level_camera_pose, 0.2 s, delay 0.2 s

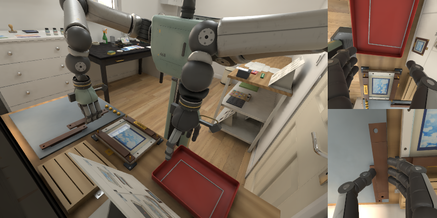R -281 419 513, -1 100 0, 80 1 -60, 22, tips 0 -22 145, 23 18 146, 0 18 147, -23 18 146. L 90 354 334, -1 100 -1, -60 -1 -80, 105, tips 0 62 145, 23 -60 147, 0 -61 146, -23 -60 147. Base. Camera 498, 6 56 83, 99 -11 0
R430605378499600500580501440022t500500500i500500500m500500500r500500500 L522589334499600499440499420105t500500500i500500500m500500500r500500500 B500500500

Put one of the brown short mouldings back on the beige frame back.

R452606382499600501580501440007t500518493i500492497m500489496r500490497 L523589334499600499440499420105m500500501
